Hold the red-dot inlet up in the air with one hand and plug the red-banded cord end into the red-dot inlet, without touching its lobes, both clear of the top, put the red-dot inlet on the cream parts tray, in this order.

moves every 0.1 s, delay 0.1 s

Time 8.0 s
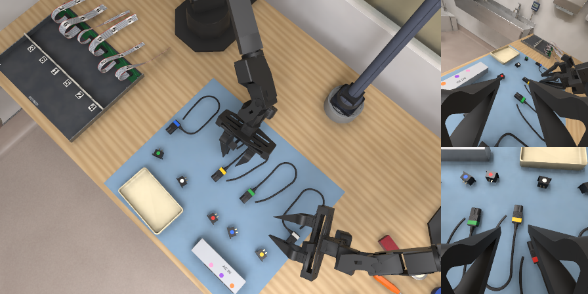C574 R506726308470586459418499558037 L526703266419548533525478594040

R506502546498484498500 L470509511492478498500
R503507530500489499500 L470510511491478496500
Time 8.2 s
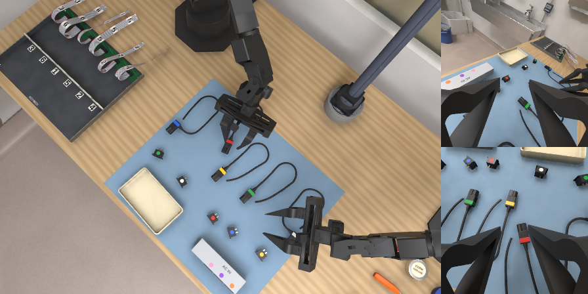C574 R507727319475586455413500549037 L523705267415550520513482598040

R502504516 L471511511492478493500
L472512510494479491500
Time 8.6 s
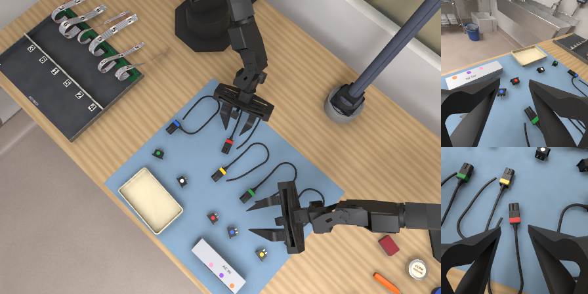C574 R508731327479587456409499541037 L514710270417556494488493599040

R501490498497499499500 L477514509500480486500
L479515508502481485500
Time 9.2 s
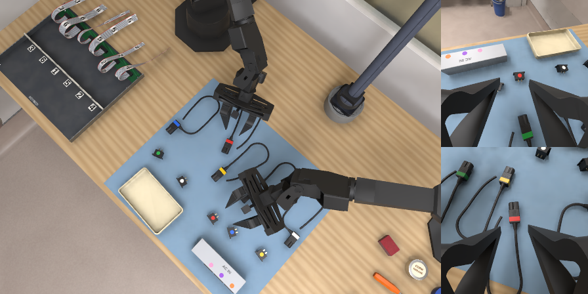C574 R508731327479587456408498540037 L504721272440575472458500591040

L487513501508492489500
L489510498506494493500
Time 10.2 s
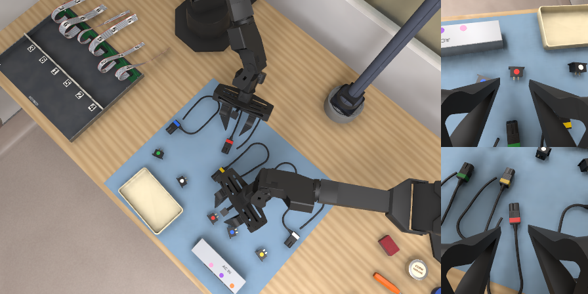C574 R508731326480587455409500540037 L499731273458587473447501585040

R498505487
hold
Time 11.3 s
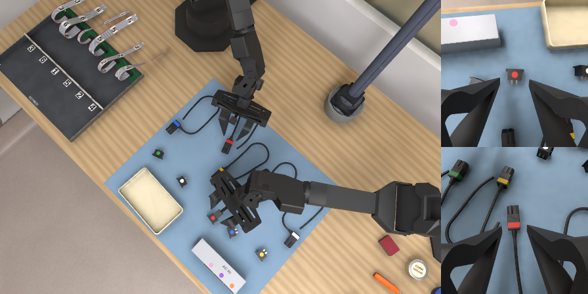C574 R506736324476585454409496540034 L498734273462588473445501583040

R499504501
hold
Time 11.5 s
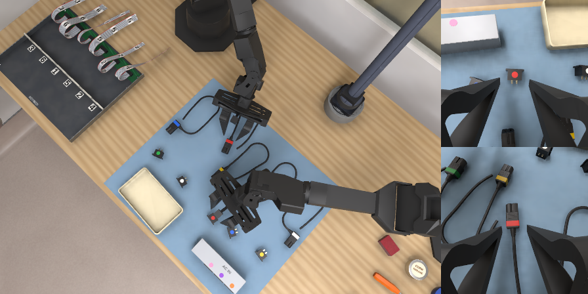C574 R506737325474584453409494540034 L497734273462588473445501583040

R499501501500499501500
R500500501
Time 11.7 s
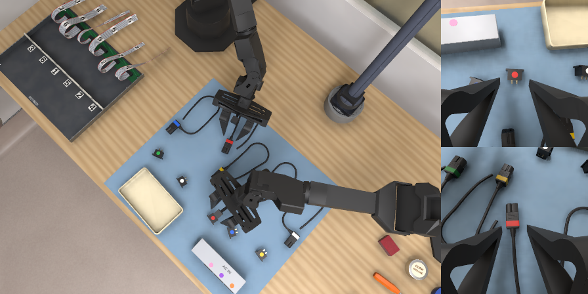C574 R506737325473584453408493539034 L497734273462588473445501583040

R500500499 L496490499
R501498493500500497500 L497496498500499503500
R502497486500500494500 L497502497
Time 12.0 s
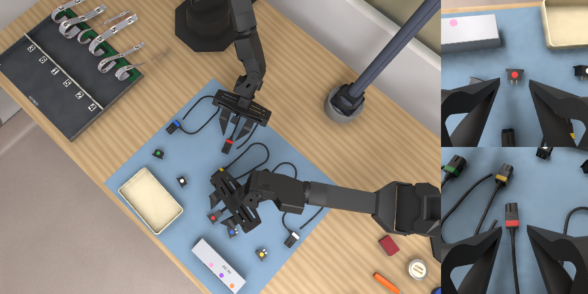C574 R506737325473584453408493539034 L497734273462588473445501583040

R502499483500500492500 L496506496500498503500
R501501484500500492495 L495505496500498504500
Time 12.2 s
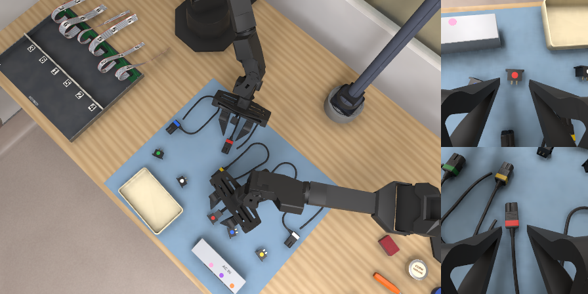C574 R506738324475585454408494539034 L497735272461588473444501583040

R500503487 L492501496500499504500
R500503489 L490497497500500504494
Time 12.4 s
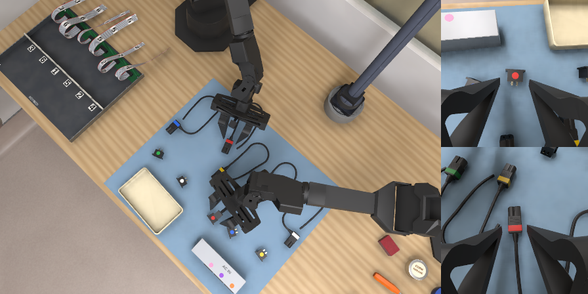C574 R506738322478586454408498539033 L497737272461588473443500582040

L490495497
R501499493498500499471 L490492497
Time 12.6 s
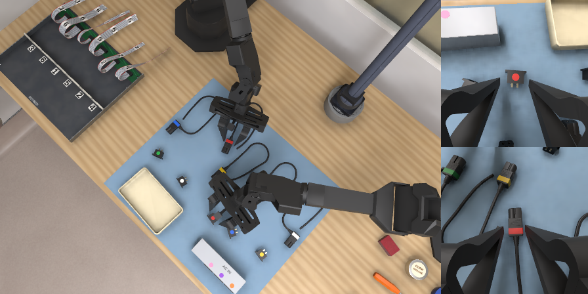C574 R506739321480587455408499539029 L496739272460588473443500582035

L493491498
hold
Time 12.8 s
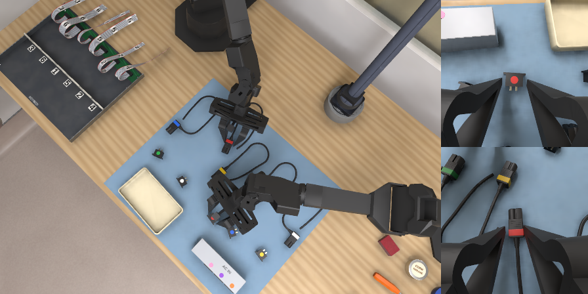C574 R506740321480587455408499539021 L495739272459587473444499583034

hold
hold
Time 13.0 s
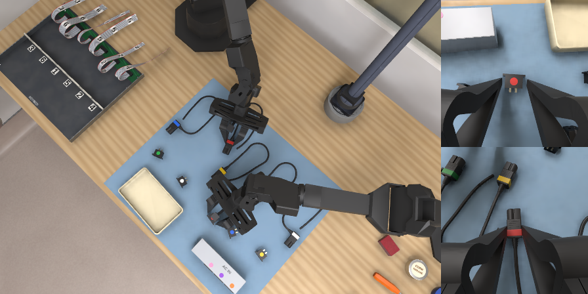C574 R506740321480587454408500539019 L495739272459587473444499583034

L496489499500500503466
hold
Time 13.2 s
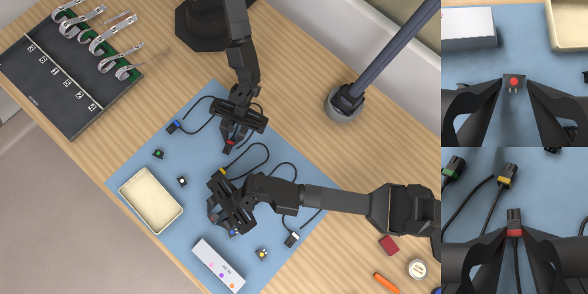C574 R506740320480587454408500539019 L495739272459587473444499583034

hold
hold
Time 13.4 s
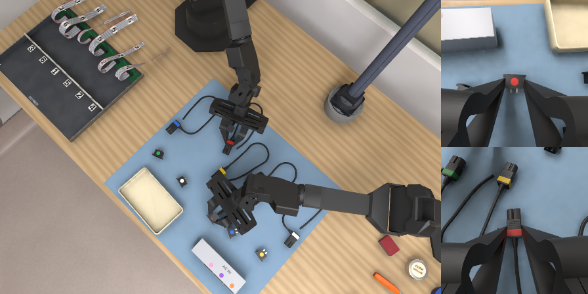C574 R506740320480587454408500539019 L495739272459587473444499583022

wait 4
R501494497
hold
hold
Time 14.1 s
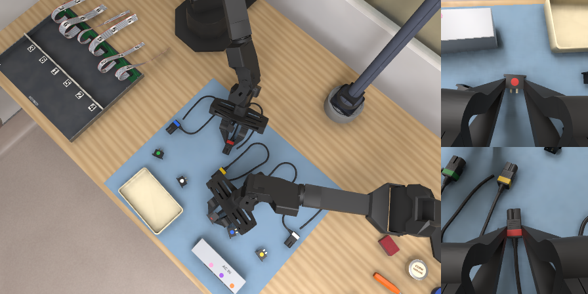C574 R506740320480587454408500539019 L495739272459587473444499583022

hold
R501494497
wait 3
R501494497498500499510
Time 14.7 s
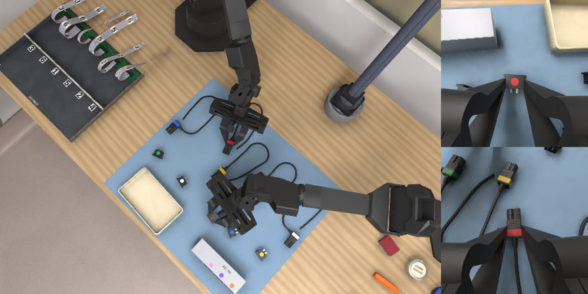C574 R506740321481587454408500539019 L495739272459587473444499583022

R501494497498500499507
hold
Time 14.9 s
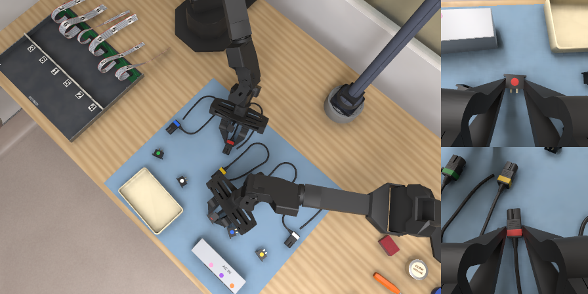C574 R506740321481587454408500539025 L495739271459587473444499583022

hold
R501495497
R501498497499500500500
R500501497500500500500
hold
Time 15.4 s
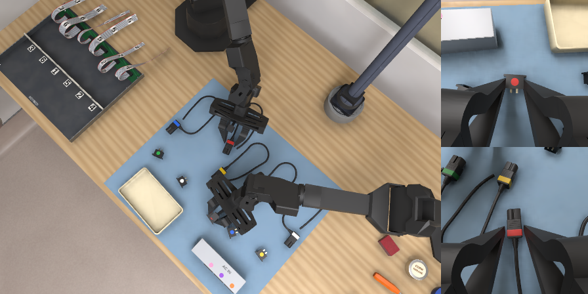C574 R506740320481587454408500539026 L495739271459587473444499583022

R500501497500500500474
hold
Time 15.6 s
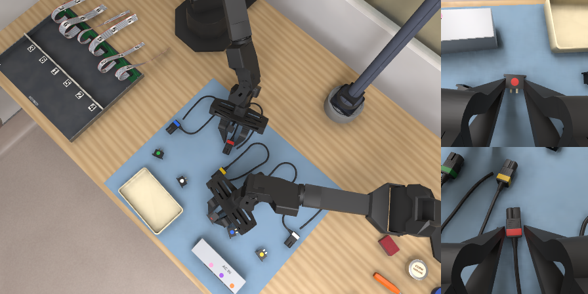C574 R506741321480587455408499539026 L495739271459587473444499583022

hold
hold
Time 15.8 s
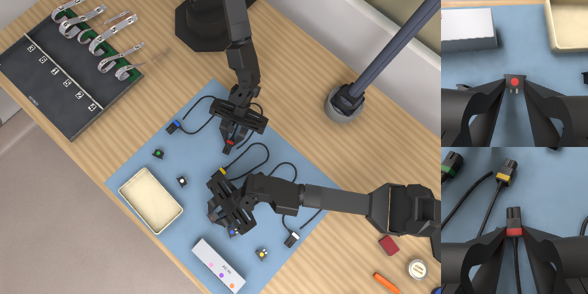C574 R506741321480587455408499539019 L495739271459587473444499583022

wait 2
R501484497 L497475499
R502471497498499500500 L497461500
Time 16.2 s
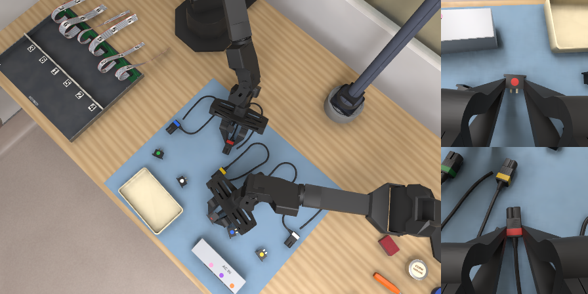C574 R506741321480587455408499539019 L495739271459587473444499583022

R502461497495496502500 L498448500497502503500
R502453494490492505500 L498443500493505505500
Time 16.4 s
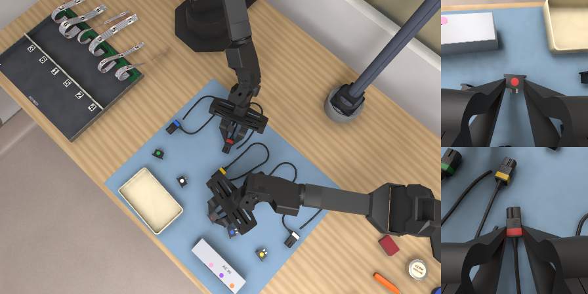C574 R505739322479588457408497538019 L495737271460587472444500583022

R502455492488487508500 L499444502488508507500
R500461494489484511500 L498440504484511509500
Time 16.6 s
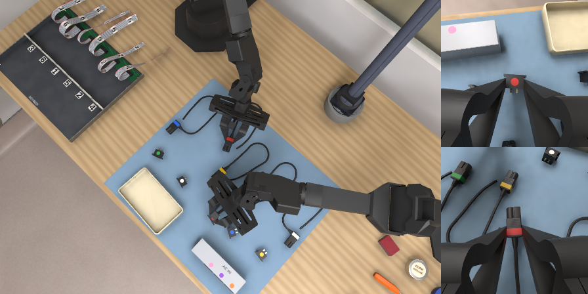C574 R506734321479586453406496534019 L495735271460587469446505584022

R498466495490482513500 L500441506482514509500
R497467496491482514500 L501445506481515508500
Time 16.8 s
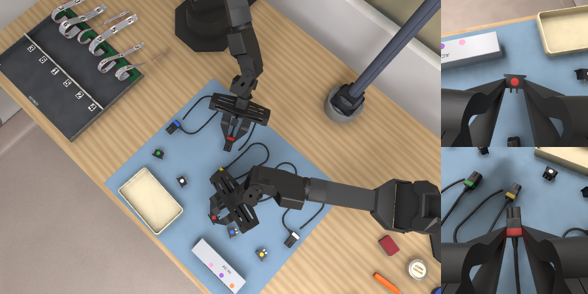C574 R505730320478582448404491526019 L496730271457583464451512586022

R497468495490483515500 L502448505481515508500
R496468494490483515500 L503449505481516508500
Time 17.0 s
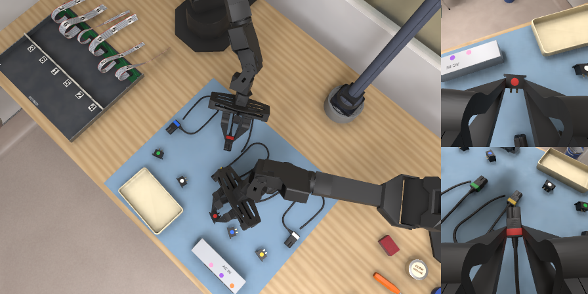C574 R505727320477579443403484517019 L496727271453578459458521588022

R495469493490483516500 L504450505481516507500
R494469492490484516500 L504450506482517506500
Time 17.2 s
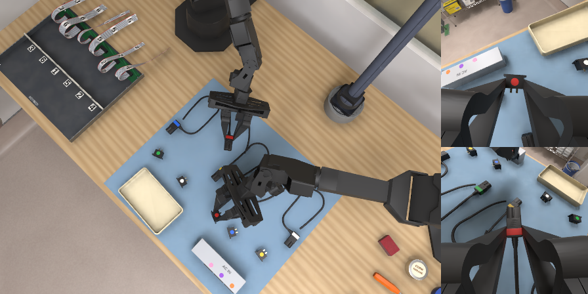C574 R504724319476575438403476509019 L497725272449573455465530589022

R493469492491484517500 L505451506482517506500
R493469491491484517500 L506452507482517506500
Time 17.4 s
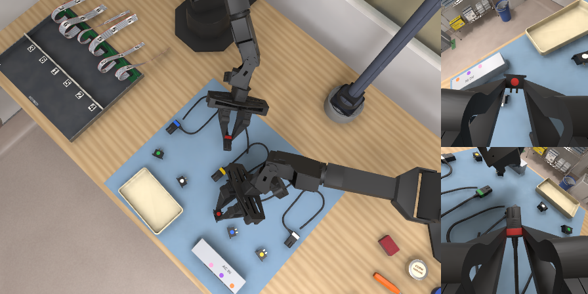C574 R503721318475570433405468502019 L498722272445568453473539588022

R492469490491485518500 L507453507482517506500
R490470489491486518500 L508454508483518505500
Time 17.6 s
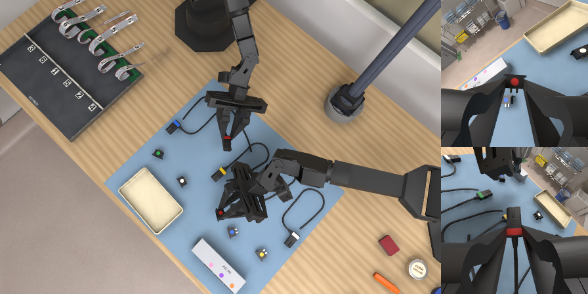C574 R502718317474566429409458495019 L500720273440563451480548586022

R489471489491487519500 L509455508483518504500
R488472488491487519500 L510457509483518504500
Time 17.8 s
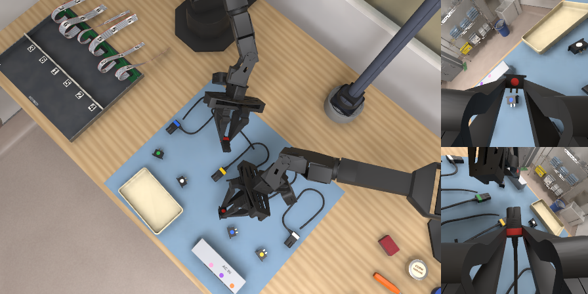C574 R501715315474561425414449489019 L501718274436559451488556582022

R488473487492487520500 L510458510483518504500
R488474485492488520500 L510460511483519504500
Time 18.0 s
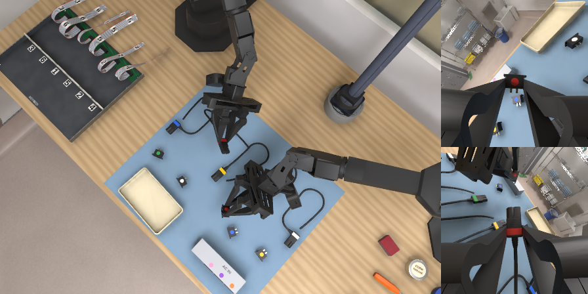C574 R499713313473556422421440485019 L503716275432555452496564577022

R488475484493488520500 L511461510484519503500
R488477483494488520500 L511462510484519503500
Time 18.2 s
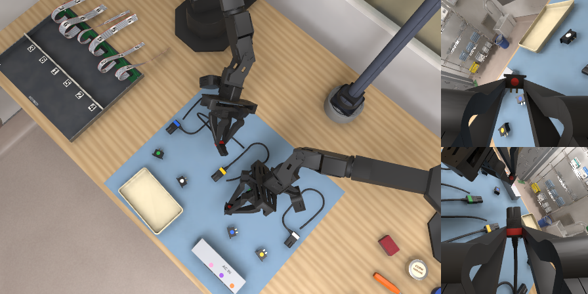C574 R498710311473551418429432482019 L504714276427551453504571571022

R489480481495488521500 L512463510484519503500
R491484479495488521500 L512465511484519503500
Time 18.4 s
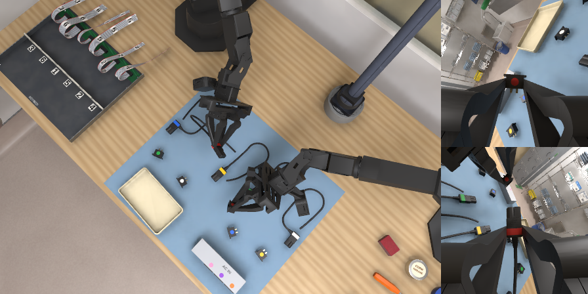C574 R496708309473546415438424479019 L506713277424547456512577563022

R495487477496488521500 L512466512484519503500
R498489476496488520500 L512468513485519503500
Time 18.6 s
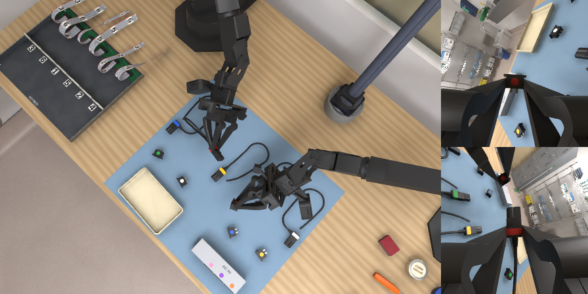C574 R494706306474541413449417476019 L508711278420544460518582554022

R500491477497489519500 L511469514486519503500
R502492479497490517500 L509470514487517503500
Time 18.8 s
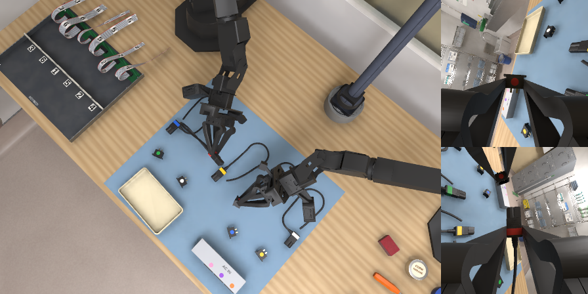C574 R494705303475538411459412474019 L510711280416542464524586545022

R505493481497492513500 L505472514490514503500
R507493483497494508500 L501473513493511504500
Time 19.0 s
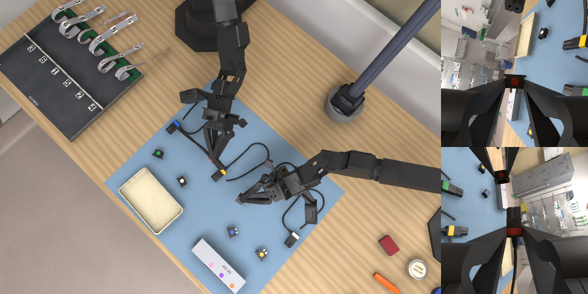C574 R495705300477535409469409472019 L511710282414540469528589536022

R506494487 L499475510496508504500
hold
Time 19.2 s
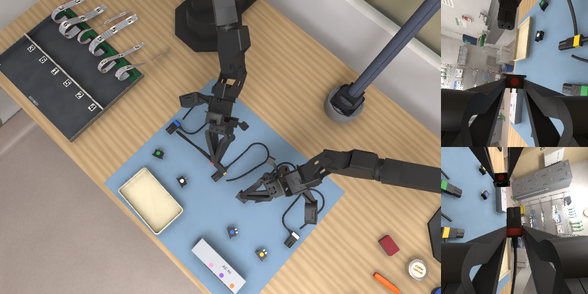C574 R496705298479534408473408472019 L511710284412539472531590531022

R502493493 L500475504
hold
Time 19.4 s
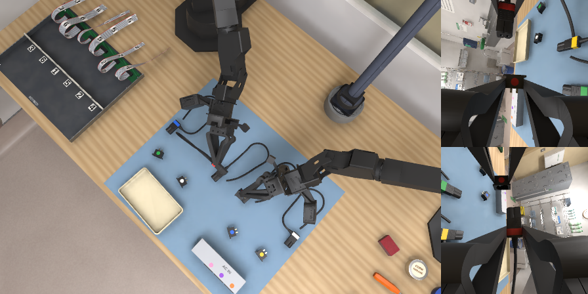C574 R496705298479534408474408472019 L511710285412539474531590529022

R501493495
R500498494499500499500
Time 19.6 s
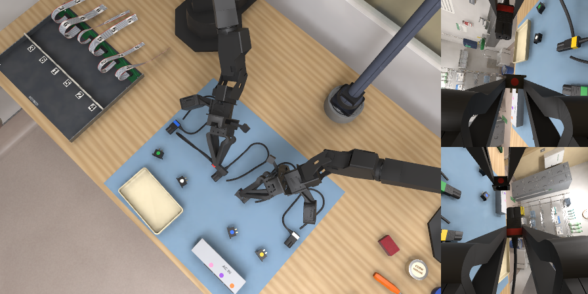C574 R496705297479534408474408472019 L511710285412539474531590529022

R500503492500499498500
R501506488501499497500
